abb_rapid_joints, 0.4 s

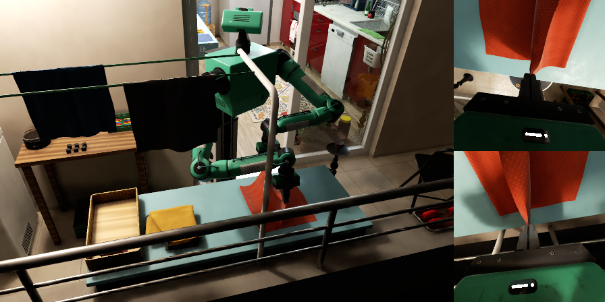R joints 38 31 -46 103 36 -103 -109, 593 -210 952, 20 -10 -97, 44 90 0, 2. L joints 67 7 -98 114 64 -90 82, 343 -77 950, 0 1 -100, -45 -90 -1, 2. Torso joints 770. Base. Camera 1280 -1140 2013, -62 53 -58, 64 77 1
T_ROB_R: MoveAbsJ [38.4,31.2,-46.3,102.9,36.3,-102.6,-109.1], vmax, fine, tool0;
T_ROB_R: g_MoveTo 2.1;
T_ROB_L: MoveAbsJ [66.8,7.3,-98.0,113.6,64.3,-90.0,81.5], vmax, fine, tool0;
T_ROB_L: g_MoveTo 2.1;
Set_torso [770.4];
Set_base [0.0,0.0,0.0];

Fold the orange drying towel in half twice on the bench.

T_ROB_R: MoveAbsJ [38.4,31.2,-46.3,102.8,36.3,-102.5,-109.1], vmax, fine, tool0;
T_ROB_R: g_MoveTo 1.8;
T_ROB_L: MoveAbsJ [66.8,7.3,-98.0,113.5,64.3,-90.0,81.4], vmax, fine, tool0;
T_ROB_L: g_MoveTo 0.9;
